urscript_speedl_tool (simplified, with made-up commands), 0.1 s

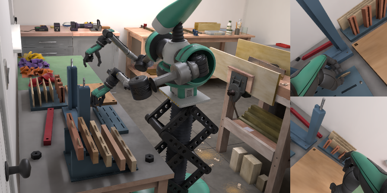R -303 520 1831, 2 100 0, -92 1 -38, 45, tips 15 6 121, 15 88 122, 6 44 74, -10 40 66, -22 39 59. L -231 685 1582, -3 99 10, 93 -1 38, 12, tips 16 -33 124, 23 -60 126, 7 -61 125, -9 -40 66, -22 -39 60. Base. Camera 737, 2 36 93, 100 -6 0

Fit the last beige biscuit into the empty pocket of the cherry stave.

right: speedl(in_tool([0.000, 0.000, 0.000, 0.00, 0.00, 0.00]), a=5)
right: rq_move(136)
right: set_thumb([0.000, 0.000, 0.000])
right: set_index([0.000, 0.000, 0.000])
right: set_middle([0.000, 0.000, 0.000])
right: set_ring([0.000, 0.000, 0.000])
right: set_little([0.000, 0.000, 0.000])
left: speedl(in_tool([-0.005, -0.004, 0.029, 0.00, 0.00, 0.00]), a=5)
left: rq_move(222)
left: set_thumb([0.000, 0.000, 0.000])
left: set_index([0.000, 0.000, 0.000])
left: set_middle([0.000, 0.000, 0.000])
left: set_ring([0.000, 0.000, 0.000])
left: set_little([0.000, 0.000, 0.000])
set_base([0.000, 0.000, 0.00])
